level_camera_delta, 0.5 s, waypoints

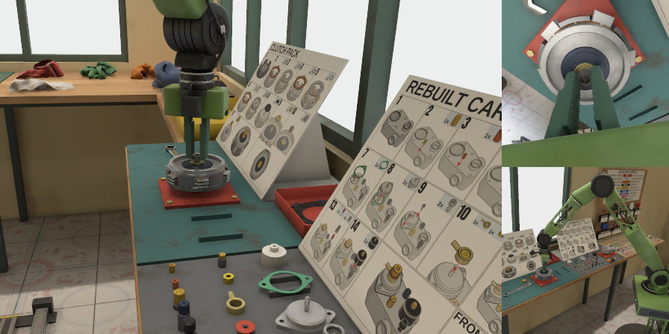R -93 280 833, 0 100 -1, 98 0 -20, 16. Base. Camera 1154, 1 33 94, 100 -4 0

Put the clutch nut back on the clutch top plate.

R500500501500502500510 B500500500
